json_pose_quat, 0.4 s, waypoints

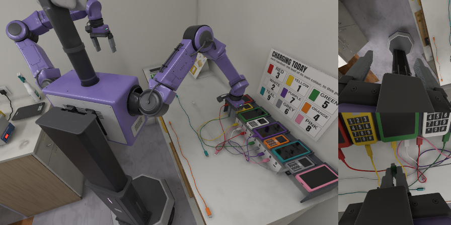R 398 -548 139, 0 0 -100, -77 -64 0, 11. L 387 172 488, 0 0 -100, 0 -100 0, 94. Base. Camera -364 -493 828, 68 30 -67, 33 -94 -9
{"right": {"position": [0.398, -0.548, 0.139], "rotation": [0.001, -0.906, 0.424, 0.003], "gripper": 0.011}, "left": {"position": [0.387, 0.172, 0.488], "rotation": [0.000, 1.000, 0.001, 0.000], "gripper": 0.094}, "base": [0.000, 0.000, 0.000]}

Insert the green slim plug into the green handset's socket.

{"right": {"position": [0.400, -0.582, 0.112], "rotation": [0.001, -0.892, 0.451, -0.002], "gripper": 0.000}, "left": {"position": [0.388, 0.173, 0.487]}}
